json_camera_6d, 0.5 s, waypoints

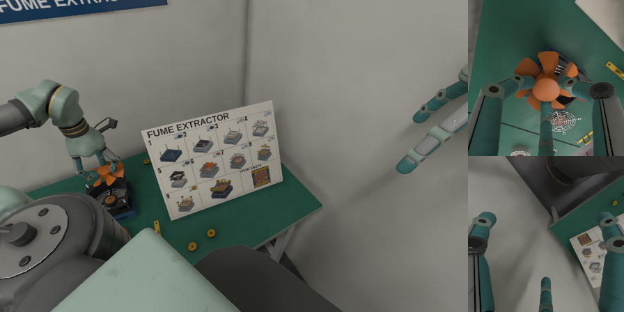R 308 -10 305, 0 69 72, -79 -45 43, 142, tips 0 -82 147, 71 41 147, -71 41 147. L -400 39 651, 0 69 73, 100 3 -3, 37, tips 0 27 146, 23 -13 146, -23 -13 146. Base. Head 38 46. Camera 646, 0 -69 -72
{"right": {"position": [0.308, -0.010, 0.305], "rotation": [-0.618, 0.566, -0.545, -0.786, -0.447, 0.427], "gripper": 0.142, "thumb": [0.000, -0.082, 0.147], "index": [0.071, 0.041, 0.147], "middle": [-0.071, 0.041, 0.147]}, "left": {"position": [-0.400, 0.039, 0.651], "rotation": [0.040, -0.726, 0.687, 0.999, 0.025, -0.031], "gripper": 0.037, "thumb": [0.000, 0.027, 0.146], "index": [0.023, -0.013, 0.146], "middle": [-0.023, -0.013, 0.146]}, "base": [0.000, 0.000, 0.000], "head": [0.663, 0.804]}

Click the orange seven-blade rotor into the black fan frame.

{"right": {"position": [0.308, -0.010, 0.305], "rotation": [-0.618, 0.567, -0.545, -0.786, -0.447, 0.426], "gripper": 0.142, "thumb": [0.000, -0.082, 0.147], "index": [0.071, 0.041, 0.147], "middle": [-0.071, 0.041, 0.147]}, "left": {"position": [-0.403, 0.085, 0.634], "rotation": [0.033, -0.725, 0.688, 0.999, 0.020, -0.026], "gripper": 0.023, "thumb": [0.000, 0.022, 0.145], "index": [0.017, -0.009, 0.144], "middle": [-0.017, -0.010, 0.143]}, "base": [0.000, 0.000, -0.001], "head": [0.663, 0.804]}
